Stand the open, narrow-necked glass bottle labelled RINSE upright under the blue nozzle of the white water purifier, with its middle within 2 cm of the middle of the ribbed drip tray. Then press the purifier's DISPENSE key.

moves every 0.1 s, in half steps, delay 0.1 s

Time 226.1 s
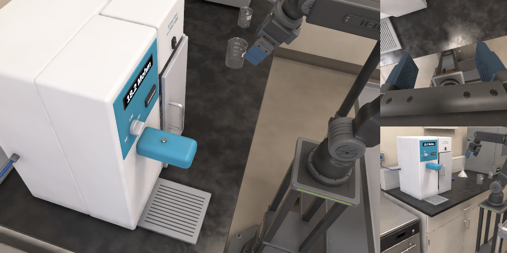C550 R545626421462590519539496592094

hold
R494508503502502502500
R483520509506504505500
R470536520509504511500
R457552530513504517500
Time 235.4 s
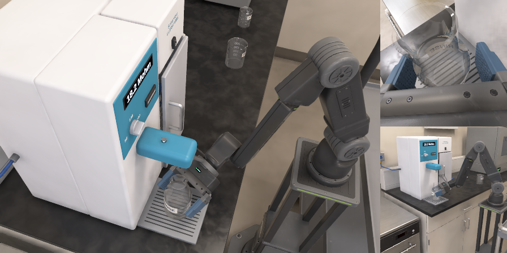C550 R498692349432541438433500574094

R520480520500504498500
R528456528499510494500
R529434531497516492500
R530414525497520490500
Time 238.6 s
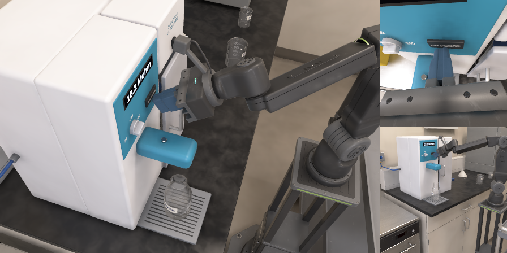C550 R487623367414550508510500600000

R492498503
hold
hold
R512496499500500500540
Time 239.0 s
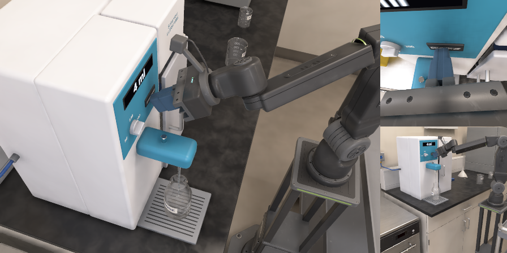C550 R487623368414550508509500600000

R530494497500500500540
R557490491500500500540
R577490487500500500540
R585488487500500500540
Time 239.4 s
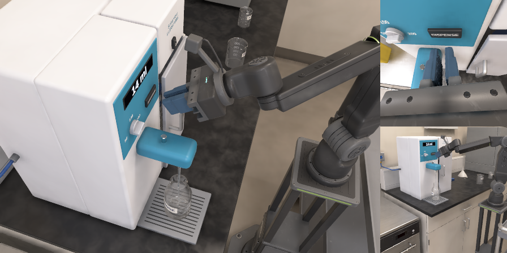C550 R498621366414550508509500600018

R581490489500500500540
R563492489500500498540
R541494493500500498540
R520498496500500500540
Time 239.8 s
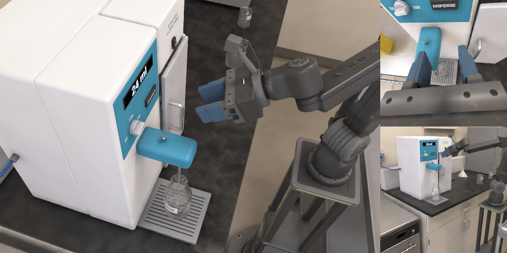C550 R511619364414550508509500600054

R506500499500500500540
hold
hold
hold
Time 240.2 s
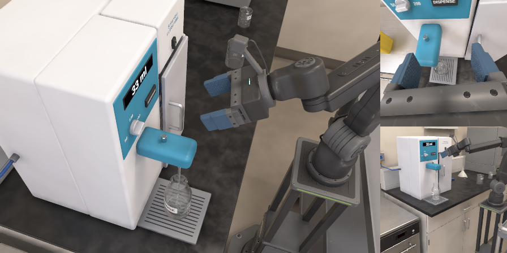C550 R512619364414550508509500600090

hold
hold
hold
hold
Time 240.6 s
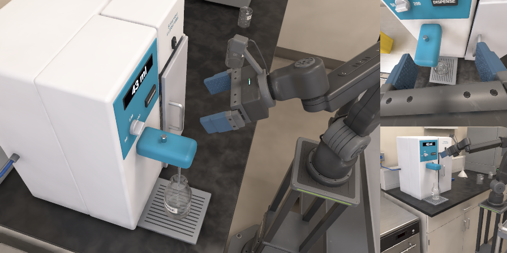C550 R512619364414550508509500600094

hold
hold
hold
hold
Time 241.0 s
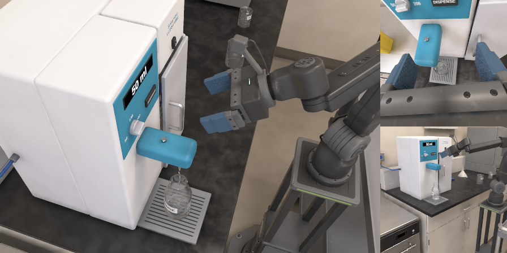C550 R512619364414550508509500600094

hold
hold
hold
hold
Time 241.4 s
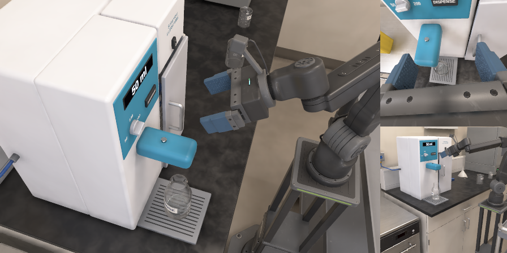C550 R512619364414550508509500600094

hold
hold
hold
hold
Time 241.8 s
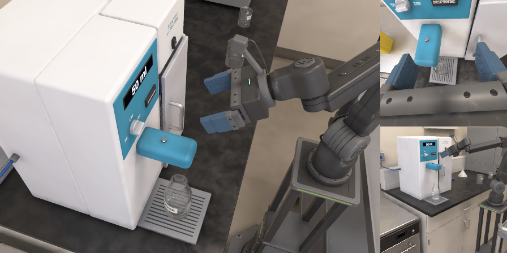C550 R512619364414550508509500600094

hold
hold
hold
hold
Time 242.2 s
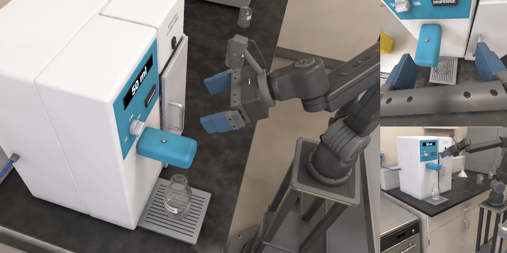C550 R512619364414550508509500600094

hold
hold
hold
hold
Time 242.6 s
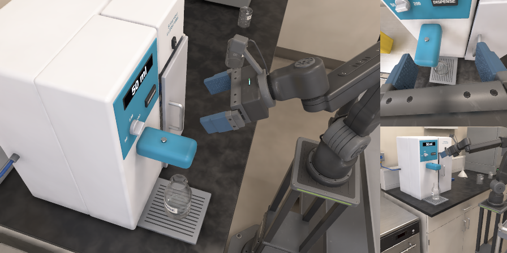C550 R512619364414550508509500600094

hold
hold
hold
hold
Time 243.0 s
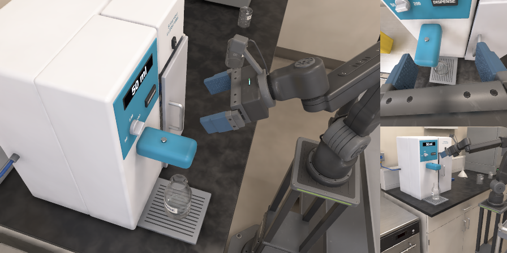C550 R512619364414550508509500600094

done
